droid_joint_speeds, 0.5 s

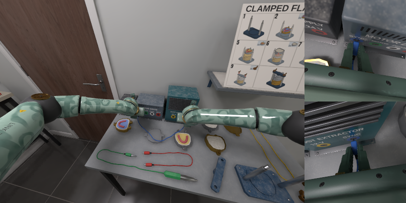R joints 89 29 -110 94 64 -74 -70, 588 -154 57, 57 -7 -82, -10 -100 2, 12. L joints 89 29 -109 86 62 -59 -89, 622 147 56, 59 -5 -81, -9 -100 -1, 12. Torso joints 348. Base. Camera 144 9 556, 78 8 -63, 10 -100 0

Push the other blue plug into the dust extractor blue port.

[-0.01, -0.04, 0.01, -0.12, 0.02, 0.07, -0.10, 1.00, 0.00, -0.05, 0.01, -0.13, 0.06, 0.05, -0.11, 1.00, 0.000, 0.000, 0.000, 0.000]
